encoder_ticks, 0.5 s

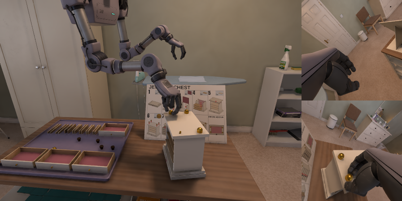R joints 6 -5 88 -22 -61 29, 514 -280 1031, -1 -1 -100, 91 -42 -1, 25, tips 14 27 124, 22 67 125, 5 67 125, -11 40 66, -27 38 59. L joints -3 8 129 6 -83 0, 447 299 1191, 10 6 -99, -99 8 -10, 25, tips 15 -27 124, 22 -67 125, 5 -66 125, -13 -67 122, -32 -68 110. Torso joints 734. Base. Camera 646 -952 1329, -30 89 -35, 95 31 -2
2117,1990,3044,1792,1351,2376,25,14,27,124,22,67,125,5,67,125,-11,40,66,-27,38,59,2015,2142,3517,2112,1102,2043,25,15,-27,124,22,-67,125,5,-66,125,-13,-67,122,-32,-68,110,734,0,0,2048

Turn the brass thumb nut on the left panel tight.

2164,2182,3063,2455,1237,1571,25,15,27,124,22,66,125,5,67,125,-12,40,65,-27,38,59,2015,2142,3517,2111,1103,2042,25,15,-27,124,22,-67,126,5,-66,125,-13,-67,122,-32,-68,110,734,0,0,2048
